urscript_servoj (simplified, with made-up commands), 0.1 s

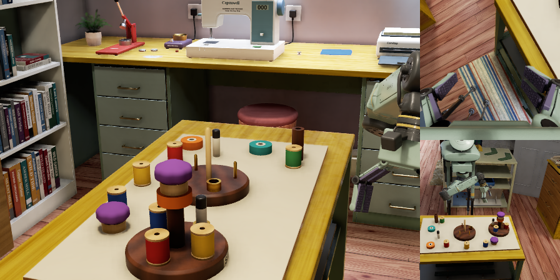R joints 38 89 -56 132 100 -97 -138, 552 207 105, 18 34 -92, 81 -58 -6, 120. Torso joints 618. Base. Camera 674 1061 537, 20 -92 -33, -98 -20 -2
servoj([0.6583, 1.5564, -0.9777, 2.3049, 1.7488, -1.6855, -2.4089])
rq_move(0)
set_torso([0.618])
set_base([0.000, 0.000, 0.0000])

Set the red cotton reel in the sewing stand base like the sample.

sync()
